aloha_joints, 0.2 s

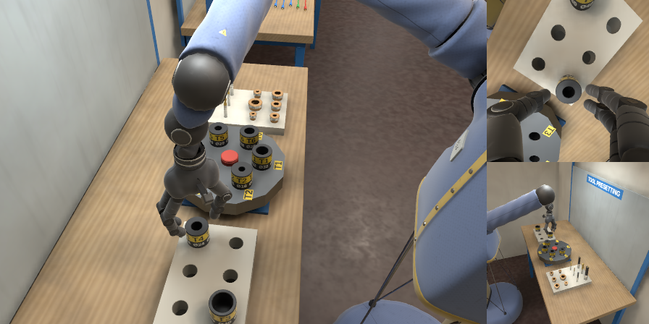R joints 116 4 -109 106 -66 19 146, 641 169 120, 2 2 -100, 71 71 2, 61, tips 0 -43 176, 15 41 178, -15 41 178. Torso joints 614. Base. Camera 360 629 805, 25 -67 -70, -94 -34 0
[2.033, 0.076, -1.907, 1.845, -1.150, 0.340, 2.555, 0.40, 0.000, -0.043, 0.176, 0.015, 0.041, 0.178, -0.015, 0.041, 0.178, 0.614, 0.000, 0.000, 0.000]

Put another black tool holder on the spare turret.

[2.028, 0.076, -1.909, 1.848, -1.148, 0.332, 2.556, 0.40, 0.000, -0.043, 0.176, 0.015, 0.041, 0.178, -0.015, 0.041, 0.178, 0.614, 0.000, 0.000, -0.001]
